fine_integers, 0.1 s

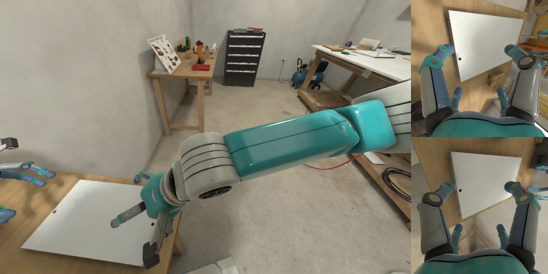R 309 70 109, 22 58 -79, 86 27 44, 110, tips 0 -62 123, 61 0 123, 0 62 123, -61 0 124. L 409 349 107, -21 -57 -80, 47 -77 42, 110, tips 0 61 123, 62 0 123, 0 -62 123, -62 0 123. Base. Head -15 42. Camera 157 -22 427, 72 -19 -67, -26 -97 0
30945,7046,10898,-15418,-23966,-9641,10999,0,-6166,12343,6129,0,12305,0,6173,12333,-6148,0,12367,40868,34950,10663,24977,5529,-4701,10995,0,6132,12269,6194,0,12299,0,-6203,12326,-6215,0,12336,0,0,0,-2615,7331

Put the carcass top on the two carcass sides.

31140,7533,9573,-15420,-23963,-9639,11036,0,-6180,12340,6162,0,12299,0,6204,12327,-6180,0,12361,41020,34518,9330,25010,5425,-4743,10985,0,6180,12268,6221,0,12298,0,-6188,12326,-6243,0,12333,-1,0,-1,-2587,7331
